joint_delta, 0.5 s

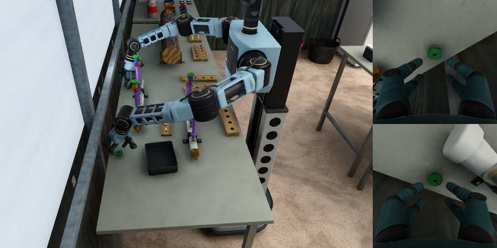R joints 81 43 -100 58 -78 54 69, 637 -311 42, 28 21 -94, -53 85 3, 41, tips 19 -29 131, 19 29 131, -19 29 131, -19 -29 131. L joints 84 41 -106 64 -72 47 61, 639 239 46, 31 -31 -90, 71 70 0, 46, tips 19 31 131, 19 -31 131, -19 -32 131, -19 31 131. Torso joints 689. Base. Camera 442 1222 904, -8 -79 -61, -100 9 2

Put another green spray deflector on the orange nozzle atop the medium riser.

R495497499498499494502500t500500500m500500500r500500500 L500500500500500500500501t500501500i500500500m500500500r500500500 B500500500
